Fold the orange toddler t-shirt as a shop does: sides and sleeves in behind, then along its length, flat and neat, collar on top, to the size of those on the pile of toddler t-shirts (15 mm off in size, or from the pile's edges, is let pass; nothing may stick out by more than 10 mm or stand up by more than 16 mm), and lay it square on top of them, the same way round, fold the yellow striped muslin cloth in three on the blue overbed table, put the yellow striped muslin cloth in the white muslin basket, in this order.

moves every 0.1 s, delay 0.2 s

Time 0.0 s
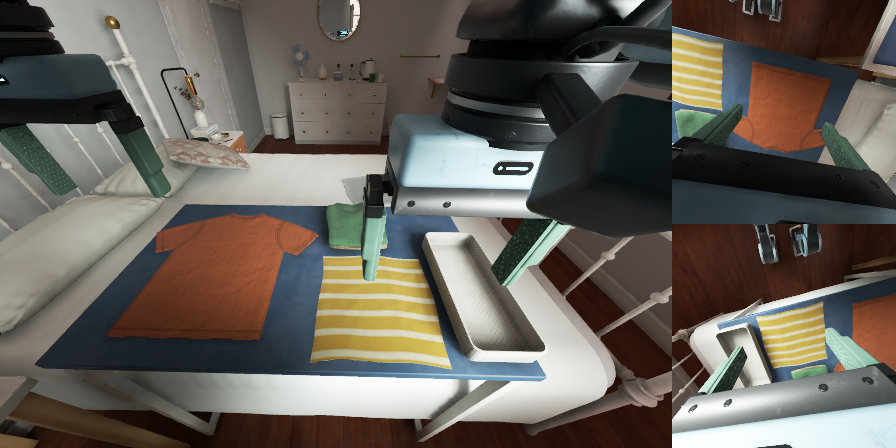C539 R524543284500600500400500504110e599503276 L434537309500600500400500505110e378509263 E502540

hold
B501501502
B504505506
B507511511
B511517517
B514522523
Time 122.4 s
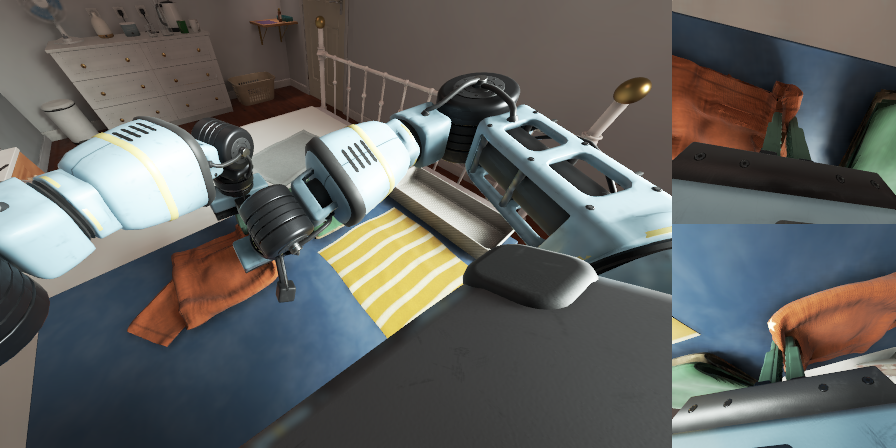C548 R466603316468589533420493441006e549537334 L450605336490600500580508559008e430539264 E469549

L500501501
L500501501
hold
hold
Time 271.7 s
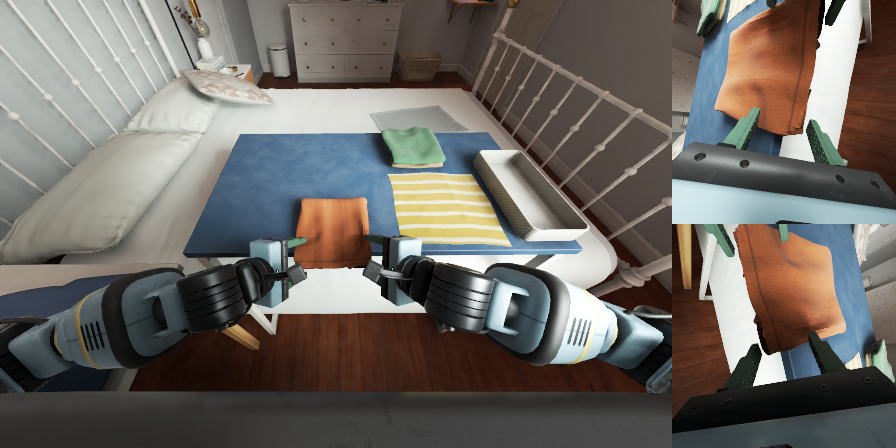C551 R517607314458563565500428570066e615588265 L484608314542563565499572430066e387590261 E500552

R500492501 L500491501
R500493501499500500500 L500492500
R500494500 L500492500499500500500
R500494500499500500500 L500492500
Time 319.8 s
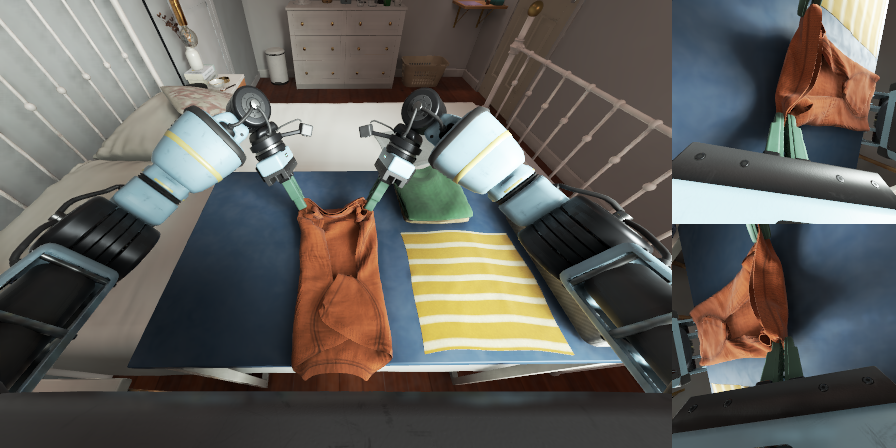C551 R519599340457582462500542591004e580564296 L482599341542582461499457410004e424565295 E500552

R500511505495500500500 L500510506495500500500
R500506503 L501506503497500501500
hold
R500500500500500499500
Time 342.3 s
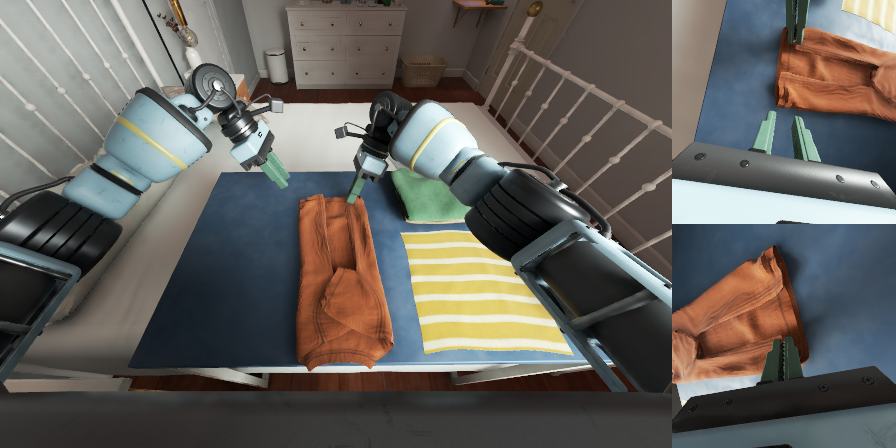C551 R509605353463588470497531595004e561557299 L471591354547588492500491400024e410561292 E500552

R501499507506502501500 L502501501
R500499508507502501500 L503502501
R500499509508502501500 L504502501
R500499510508501501500 L504503500
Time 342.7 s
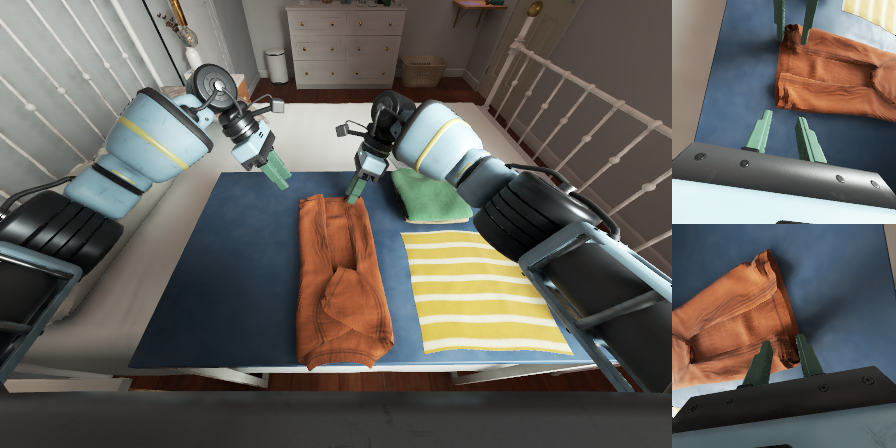C551 R509605356462590479500522597034e566558299 L472591354547588492500491400034e411561293 E500552

R501499511508501501500 L505504501499500501500
R501499511508500501500 L507505501
R502498509506500501500 L509505501499500501500
R503495506504500501500 L509506501498500501500
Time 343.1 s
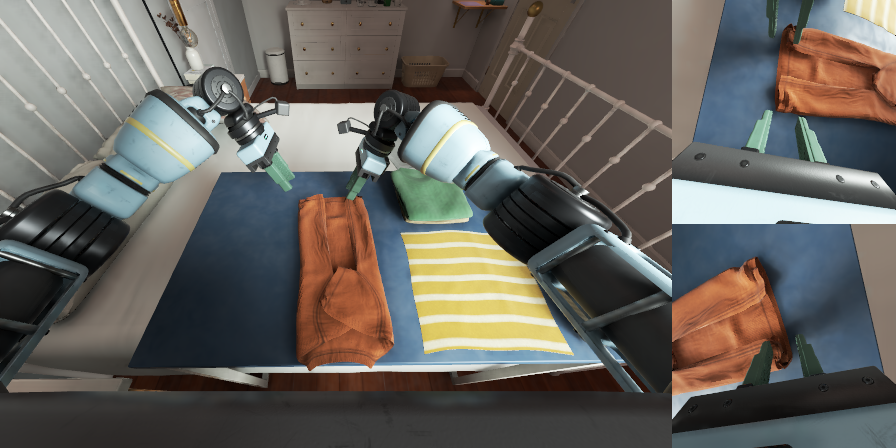C551 R509604360460591491500510599034e569559299 L475593354546588491500490401034e413561293 E500552

R503490504502500502500 L510505502498501501500
R504487502 L512505503498501501500
R505489498498500501500 L514506503498500501500
R505493494496500500500 L513506502
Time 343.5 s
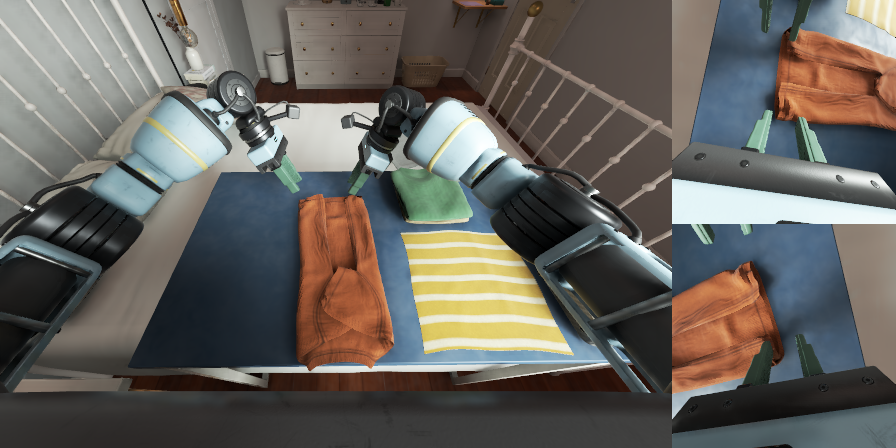C551 R511600362458591494500507600034e571558299 L479595355544589488499487401034e418561295 E500552

R505496489495500500500 L512506502499500502500
R504497486495500500500 L511506501
R504500488495500500500 L508506500499500501500
R502503492 L503507499
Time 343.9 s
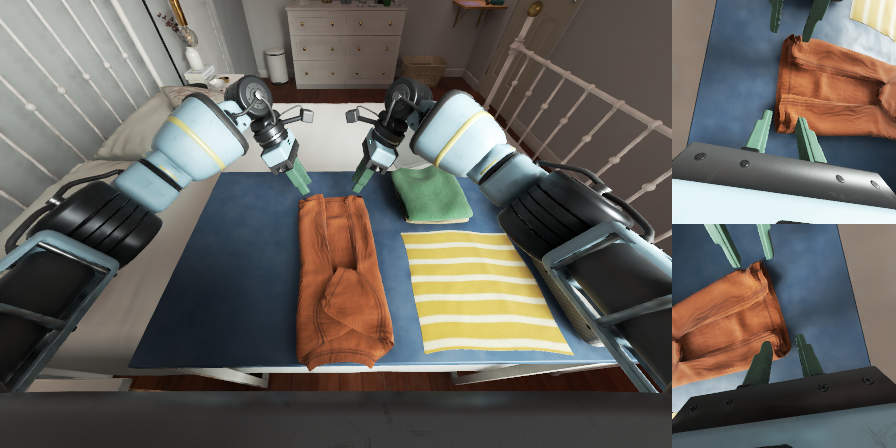C551 R513598358458590488500513599034e574558298 L484598356542589486499485401034e424560297 E500552

R499506495498500500500 L501507499499500500500
R499508497 L501507498498500500500
R500506498499500500500 L501504498
hold
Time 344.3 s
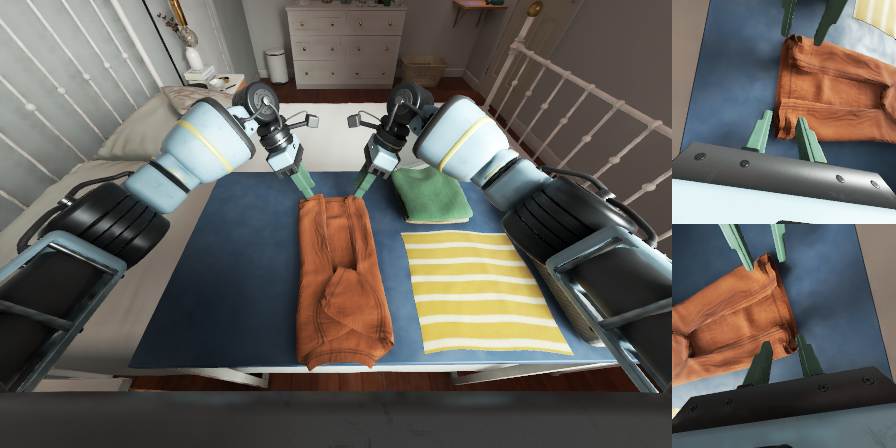C551 R513600355458590485500517599034e575559298 L486601355542589484500483401034e426561297 E500552

hold
hold
R499502501 L499502500501499500500
R499504502501499501500 L498504500501498500500
R498506502501497501500 L498506499501498500500
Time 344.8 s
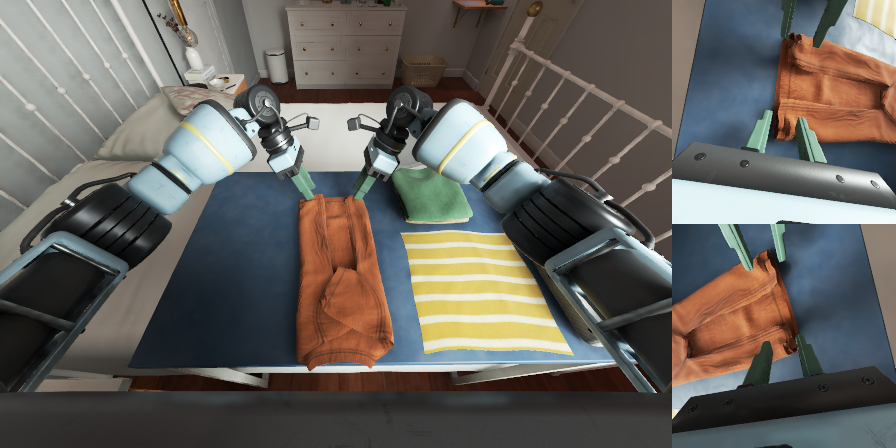C551 R513601355458590485500517599034e575560298 L486601355542589484500483401034e425562296 E500552

R498506502501497500500 L498507499501497500500
R498507503501497500500 L497507500501497500500
R499507503502497500500 L497507500501497500500
R499506502 L498506500501498500500
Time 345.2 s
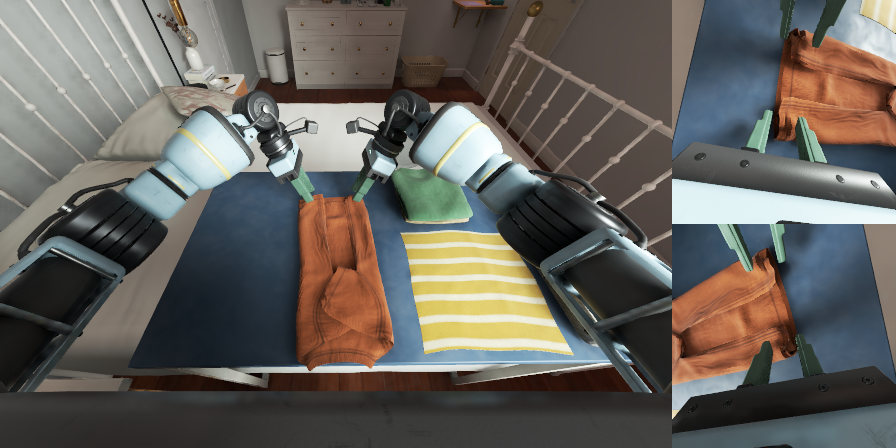C551 R512603356458589484497516599034e573560298 L485604355543590488504485401034e423564295 E500552

R499504502501498500500 L498504500501498500500
R499502501 L499502500
hold
hold
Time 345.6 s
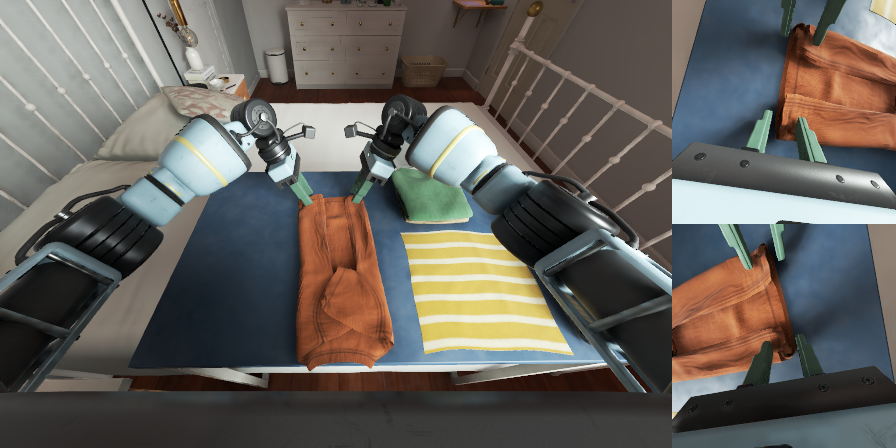C551 R512606357459590484493514599034e571560298 L484606355543590490507486401034e421566294 E500552

hold
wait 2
R500501500 L501501500
R499503500 L501502500
R498503500 L501503499
